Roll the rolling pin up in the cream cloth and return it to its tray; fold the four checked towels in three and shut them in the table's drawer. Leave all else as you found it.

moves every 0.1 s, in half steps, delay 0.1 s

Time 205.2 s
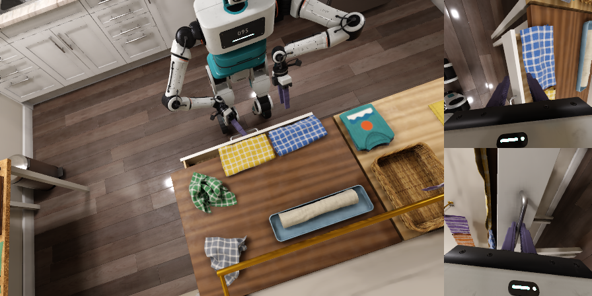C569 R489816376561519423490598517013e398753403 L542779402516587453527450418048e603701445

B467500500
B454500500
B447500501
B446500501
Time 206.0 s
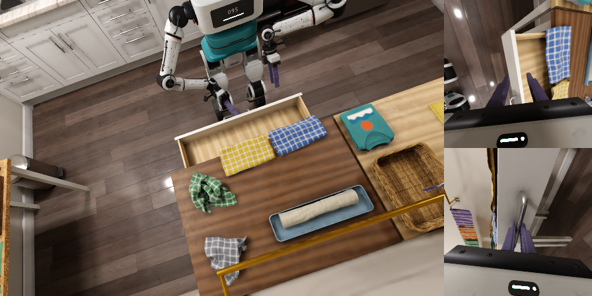C569 R478816410561519423490598517013e387753436 L531778436516587452527450418048e592701478

hold
hold
hold
hold
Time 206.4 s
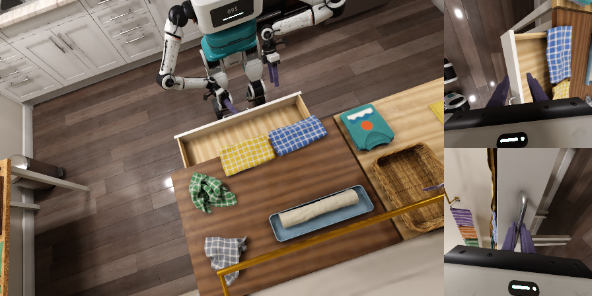C569 R478816411561519423490598517013e387753436 L531778435516587453527450418048e593701478

R500500500500500500500
hold
B498500500
B497500500
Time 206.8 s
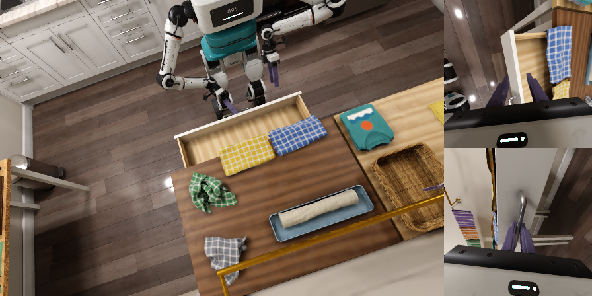C569 R478816411561518423493598518012e387753437 L531778435516587453527450418048e592701478

B496500500
B494500500
B493500500
B492500500
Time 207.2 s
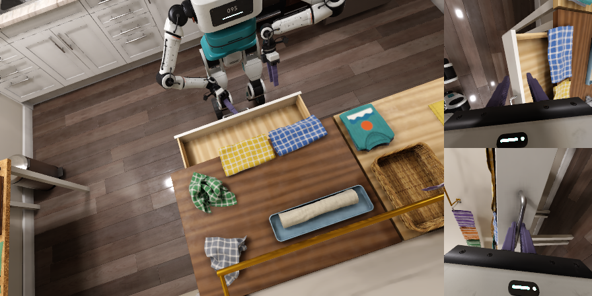C569 R478816411561518423493598517012e387753438 L531779437516587453528450418048e592701480

B491500499
B490500499
B490500500
B490500500
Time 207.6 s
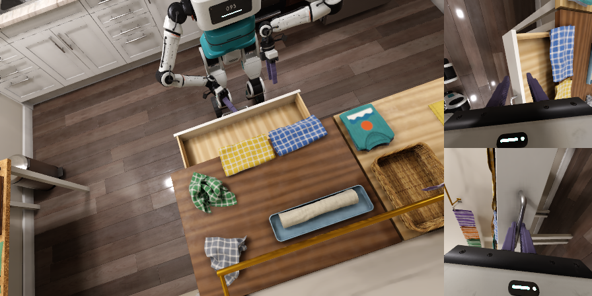C569 R477816415561518423493598517012e385753442 L529778441516587453527450418048e590701484

B490500500
B489500500
B490500500
B490500500
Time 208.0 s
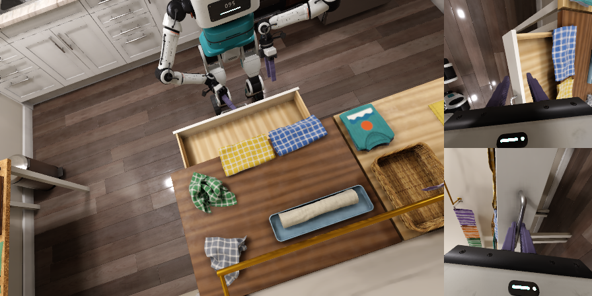C569 R475816419561518423493598517012e384753447 L528778445516587453527450418048e589701488

B491500500
B492500500
B493500500
B493500500
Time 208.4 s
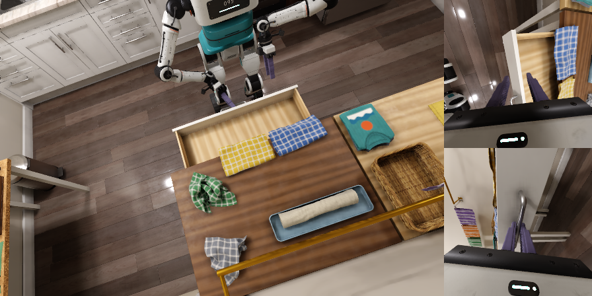C569 R474816423561518423493598517012e383753450 L527778449516587453527450418048e588701492

B494500500
B496500499
B498500499
hold
